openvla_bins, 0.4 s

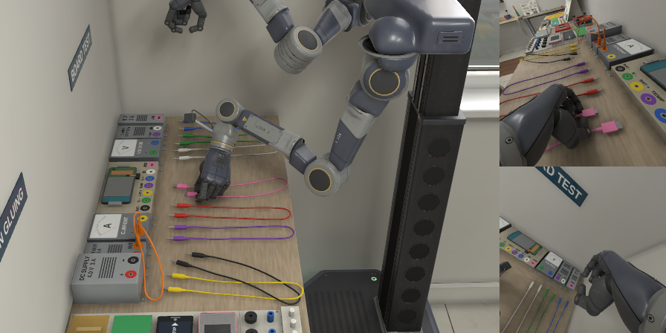R -166 -347 1724, -1 83 55, -100 1 -3, 6, tips 17 32 106, 18 62 108, 6 43 74, -10 40 66, -21 39 60. L -137 80 1702, -43 77 47, -11 -56 82, 4, tips 18 -33 106, 18 -60 107, 6 -43 67, -9 -40 60, -21 -40 54. Base. Camera 999, 1 -84 -55

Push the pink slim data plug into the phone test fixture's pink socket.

128 128 128 128 128 128 16 128 128 128 128 128 128 128 128 128 128 128 128 128 128 128 128 119 122 128 128 128 0 128 127 128 128 130 127 128 128 126 127 127 126 127 127 126 128 128 128
